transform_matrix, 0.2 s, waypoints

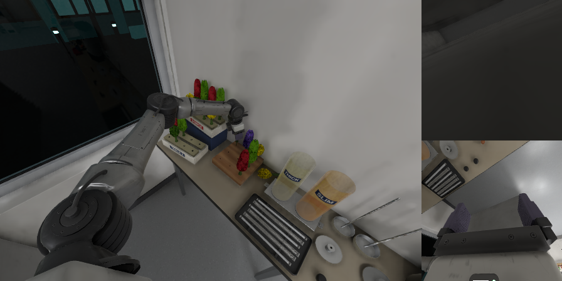R 550 -204 401, 0 0 -100, 0 -100 0, 94. L 576 572 134, 21 -4 -98, -17 -99 0, 40. Base. Head 66 45. Camera 194 74 698, 29 64 -71, 91 -41 0
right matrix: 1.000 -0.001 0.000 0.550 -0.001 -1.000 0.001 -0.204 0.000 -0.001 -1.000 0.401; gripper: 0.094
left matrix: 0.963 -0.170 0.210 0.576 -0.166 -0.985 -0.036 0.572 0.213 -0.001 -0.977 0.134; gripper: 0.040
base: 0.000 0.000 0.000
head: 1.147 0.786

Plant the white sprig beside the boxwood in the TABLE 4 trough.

left matrix: 0.974 -0.083 0.212 0.564 -0.081 -0.997 -0.017 0.572 0.213 -0.001 -0.977 0.147; gripper: 0.032
